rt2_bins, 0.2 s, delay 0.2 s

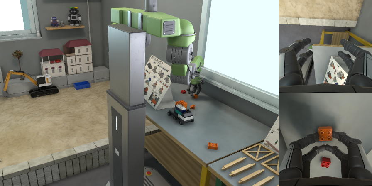R 529 147 27, 0 0 -100, -99 -10 0, 25, tips 18 -20 146, 18 21 146, -18 4 141, -18 -6 141. L 170 711 204, 0 0 -100, 100 1 0, 72, tips 18 44 147, 18 -44 146, -18 -43 147, -18 43 147. Base. Camera -711 -1161 798, 46 79 -40, 87 -50 2

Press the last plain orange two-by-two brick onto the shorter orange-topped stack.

0 119 91 143 128 128 124 235 128 128 128 128 128 128 128 128 128 128 128 128 128 128 128 128 128 128 110 128 128 128 128 128 128 128 128 128 128 128 128 128 128 128
